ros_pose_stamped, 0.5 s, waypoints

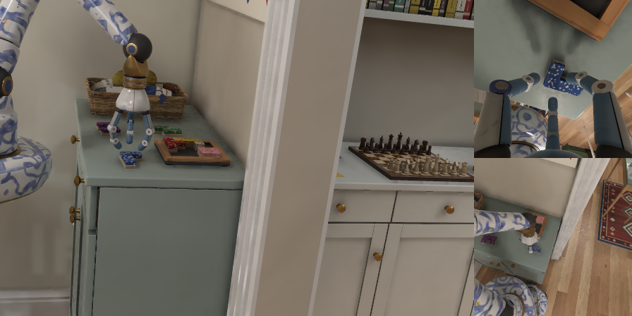R 395 -109 50, -1 0 -100, -43 -90 0, 49, tips 0 -32 147, 28 16 147, -28 16 147. Base. Camera -399 -1575 541, 59 75 -29, 80 -59 12
pose: {position: {x: 0.3947, y: -0.1087, z: 0.0497}, orientation: {x: -0.975, y: 0.223, z: 0.003, w: 0.001}}
gripper: {position: 0.0489}
thumb: {thumb_x: 0.0000, thumb_y: -0.0325, thumb_z: 0.1470}
index: {index_x: 0.0280, index_y: 0.0158, index_z: 0.1470}
middle: {middle_x: -0.0284, middle_y: 0.0162, middle_z: 0.1469}
base: {forward: 0.0000, left: 0.0000, turn_left: 0.000}

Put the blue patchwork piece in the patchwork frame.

pose: {position: {x: 0.3890, y: -0.1103, z: 0.0382}, orientation: {x: -0.974, y: 0.227, z: 0.004, w: -0.003}}
gripper: {position: 0.0486}
thumb: {thumb_x: 0.0000, thumb_y: -0.0327, thumb_z: 0.1470}
index: {index_x: 0.0282, index_y: 0.0158, index_z: 0.1471}
middle: {middle_x: -0.0283, middle_y: 0.0162, middle_z: 0.1470}
base: {forward: 0.0001, left: 0.0002, turn_left: 0.000}
